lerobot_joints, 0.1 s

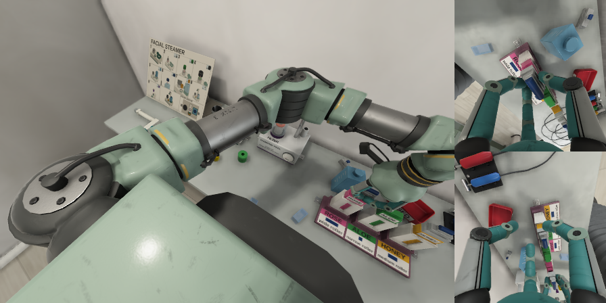R joints 96 64 -92 99 -124 114 41, 479 -397 199, 1 0 -100, -74 68 0, 47, tips 0 -31 147, 27 16 147, -28 16 147. L joints 88 -11 -88 82 -137 113 57, 442 -168 167, 14 0 -99, 99 1 14, 17, tips 0 23 147, 8 -11 142, -7 -11 143. Torso joints 426. Base. Camera 86 39 602, 48 34 -81, 58 -82 0
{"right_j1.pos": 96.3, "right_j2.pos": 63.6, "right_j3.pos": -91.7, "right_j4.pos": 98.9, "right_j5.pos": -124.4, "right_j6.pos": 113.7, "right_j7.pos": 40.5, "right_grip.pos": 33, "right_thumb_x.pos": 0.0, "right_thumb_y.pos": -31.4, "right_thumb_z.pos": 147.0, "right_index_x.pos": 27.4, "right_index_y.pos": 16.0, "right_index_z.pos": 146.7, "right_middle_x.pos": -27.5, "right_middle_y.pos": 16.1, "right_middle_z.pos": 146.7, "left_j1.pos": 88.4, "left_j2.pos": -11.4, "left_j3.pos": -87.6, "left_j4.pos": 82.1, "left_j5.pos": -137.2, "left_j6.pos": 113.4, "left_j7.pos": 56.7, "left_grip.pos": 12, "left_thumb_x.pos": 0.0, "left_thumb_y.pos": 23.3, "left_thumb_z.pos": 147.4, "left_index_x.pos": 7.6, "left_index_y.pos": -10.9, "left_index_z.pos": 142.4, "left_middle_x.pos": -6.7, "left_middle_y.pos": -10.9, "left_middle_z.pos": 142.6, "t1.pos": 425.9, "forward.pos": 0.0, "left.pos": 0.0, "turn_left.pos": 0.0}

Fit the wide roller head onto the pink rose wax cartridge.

{"right_j1.pos": 96.3, "right_j2.pos": 63.6, "right_j3.pos": -91.7, "right_j4.pos": 98.9, "right_j5.pos": -124.4, "right_j6.pos": 113.7, "right_j7.pos": 40.5, "right_grip.pos": 33, "right_thumb_x.pos": 0.0, "right_thumb_y.pos": -31.5, "right_thumb_z.pos": 147.0, "right_index_x.pos": 27.0, "right_index_y.pos": 15.8, "right_index_z.pos": 147.0, "right_middle_x.pos": -27.7, "right_middle_y.pos": 16.5, "right_middle_z.pos": 146.6, "left_j1.pos": 88.4, "left_j2.pos": -11.5, "left_j3.pos": -87.5, "left_j4.pos": 81.1, "left_j5.pos": -136.5, "left_j6.pos": 113.3, "left_j7.pos": 55.3, "left_grip.pos": 1, "left_thumb_x.pos": 0.0, "left_thumb_y.pos": 3.1, "left_thumb_z.pos": 138.2, "left_index_x.pos": 3.5, "left_index_y.pos": 2.0, "left_index_z.pos": 137.4, "left_middle_x.pos": -2.6, "left_middle_y.pos": 3.9, "left_middle_z.pos": 136.6, "t1.pos": 425.9, "forward.pos": 0.0, "left.pos": 0.0, "turn_left.pos": 0.0}
